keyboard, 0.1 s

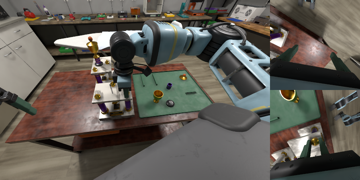R -39 328 267, 0 100 -1, 5 -1 -100, 26. L -386 263 111, 0 100 0, -90 0 -44, 110. Base. Head -26 49. Camera 508, 0 76 65, 100 0 0

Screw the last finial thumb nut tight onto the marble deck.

R> e11 x6
